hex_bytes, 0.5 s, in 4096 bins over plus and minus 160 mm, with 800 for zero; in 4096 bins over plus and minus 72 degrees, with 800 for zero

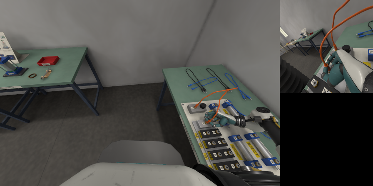R 413 578 215, -82 47 -32, -37 -1 93, 0, tips 20 37 104, 18 58 108, 7 45 62, -10 43 56, -22 42 51. Base. Head 2 52. Camera 645, 0 79 61, 100 0 0

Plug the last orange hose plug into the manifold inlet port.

81A8057EA800800800FF2800800800800800800800800800800800800800800800800800800800800
